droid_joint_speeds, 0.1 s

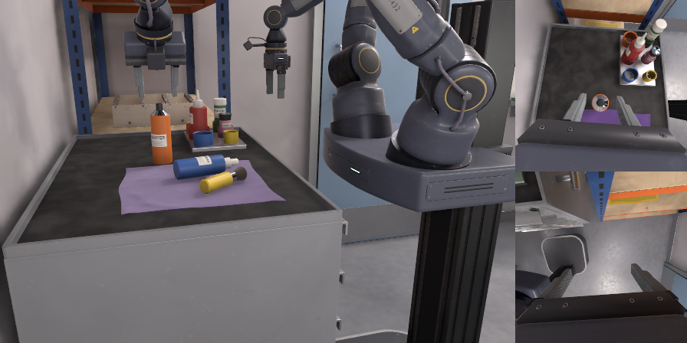R joints -13 -17 -52 123 -34 59 -24, 211 -442 1053, 0 0 -100, 0 -100 0, 110. L joints -19 51 -2 58 12 70 -78, 589 -32 1115, -2 -50 -87, -100 3 0, 55. Torso joints 592. Base. Camera 625 897 1216, -25 -92 -29, -97 26 0

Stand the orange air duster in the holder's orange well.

[0.00, 0.00, 0.00, 0.00, 0.00, 0.00, 0.00, 0.00, 0.10, 0.12, 0.04, 0.25, 0.01, -0.35, -0.14, 0.50, 0.000, 0.000, 0.000, 0.00]
